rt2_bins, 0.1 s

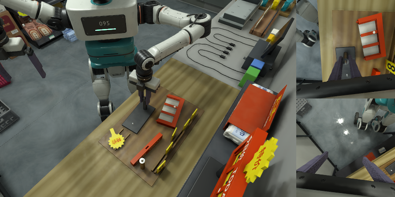R 382 -335 260, 0 0 -100, 0 100 0, 128. L 449 153 88, 0 0 -100, 58 81 0, 22. Base. Camera 969 95 796, -60 8 -80, 14 99 0

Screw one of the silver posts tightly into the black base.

0 128 128 128 128 128 128 0 128 128 128 128 128 119 196 128 128 128
